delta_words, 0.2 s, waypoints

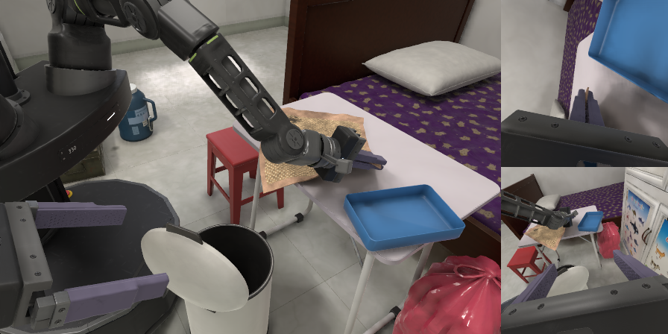R -130 312 246, 70 49 51, 59 0 -81, 110. L 293 468 613, 87 39 30, -37 92 -12, 2. Camera 1082, 1 62 78, 100 -1 0

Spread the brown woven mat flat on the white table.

R down 20 tipaway 0 L up 1 tipaway 0 close 2
